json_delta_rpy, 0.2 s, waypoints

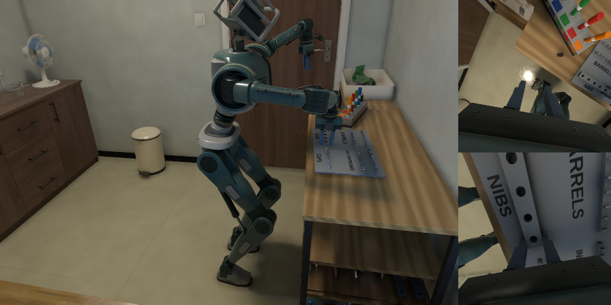R 413 -20 827, -2 0 -100, 100 5 -2, 30. L 302 381 1068, 8 3 -100, 34 -94 0, 36. Base. Camera 339 -1427 1486, -23 86 -45, 97 23 -5

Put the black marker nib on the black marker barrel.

{"right": {"position": {"x": 0.5, "y": -0.5, "z": 4.1}, "rotation": {"roll": 0.0, "pitch": -0.9, "yaw": -0.1}, "grip": 0.23}, "left": {"position": {"x": -0.4, "y": 0.0, "z": -0.1}}}
